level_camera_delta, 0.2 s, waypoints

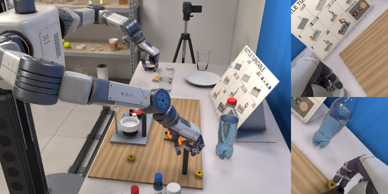R 129 586 746, 1 100 0, 100 -1 7, 29, tips 15 25 124, 24 69 125, 6 69 125, -10 40 66, -21 39 59. L 24 537 1322, 0 100 0, -96 0 28, 14, tips 15 -26 124, 15 -68 126, 6 -43 74, -9 -40 66, -21 -39 59. Camera 689, 0 46 89, 100 0 0

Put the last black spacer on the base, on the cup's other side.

R500500500500500500490t500505500i500495500m500496500r500500499l500500500 L500500500500500500501t500499500i500500500m500500499r500500500l500500500
